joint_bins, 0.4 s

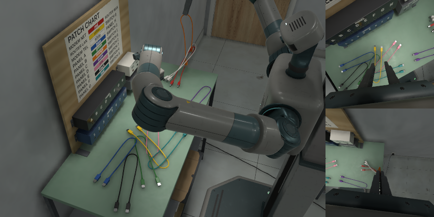R joints 128 62 -101 89 -79 102 -150, 598 -490 369, 21 -2 -98, -7 -100 0, 3. L joints 118 30 -108 108 -74 75 -129, 584 104 218, 13 -5 -99, -38 -93 0, 36. Torso joints 633. Base. Camera 211 977 1054, 24 -70 -67, -94 -34 2

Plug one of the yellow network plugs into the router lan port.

115 141 122 156 124 107 127 0 128 128 128 128 128 128 128 72 128 128 128 128
